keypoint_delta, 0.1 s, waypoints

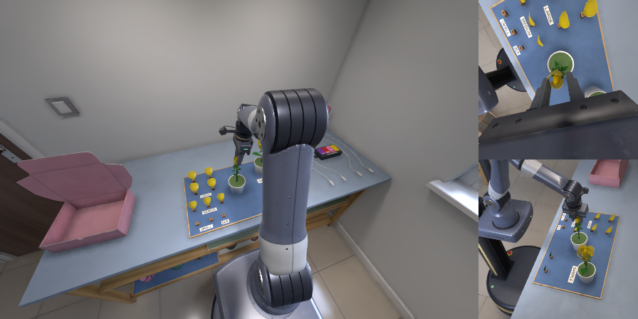R -6 514 516, -17 98 -6, -24 2 97, 31. Base. Camera 751, 0 70 71, 100 0 0

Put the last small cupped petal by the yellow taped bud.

R502496500500500500500500500 B500500500
